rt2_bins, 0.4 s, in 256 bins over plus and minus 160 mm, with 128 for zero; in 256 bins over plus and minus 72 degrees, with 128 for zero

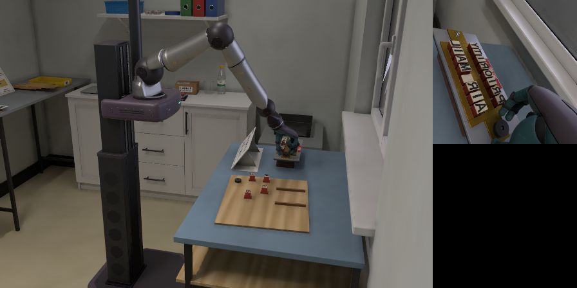R 616 130 81, 0 -1 -100, 81 58 0, 36, tips 15 22 124, 23 72 125, 7 72 125, -10 41 65, -21 39 59. Base. Camera 750 -1660 750, -22 91 -34, 97 24 1

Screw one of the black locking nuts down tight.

0 129 128 128 127 129 166 160 128 128 128 128 128 128 128 128 128 128 128 128 128 128 128 128 128 128
